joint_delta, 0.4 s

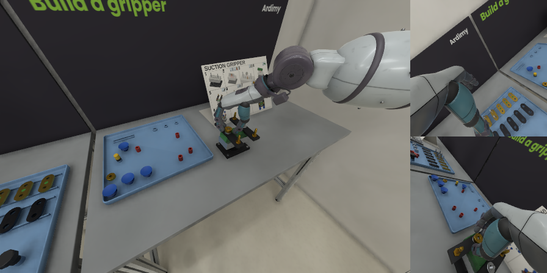R joints 148 72 -112 128 93 -49 8, 604 -213 127, 4 2 -100, 66 75 4, 29, tips 21 33 153, 34 83 154, 9 83 154. L joints 44 82 37 115 88 -104 21, 505 548 357, 0 0 -100, -100 0 0, 119, tips 21 14 152, 30 -130 154, 6 -130 154. Torso joints 364. Base. Head -15 42. Camera 237 -21 441, 72 -19 -67, -26 -97 0

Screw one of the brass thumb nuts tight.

R398464599390779410023501t500500500i500500500m500499500 L500501500499500500499500 T499 B500500500 E501500
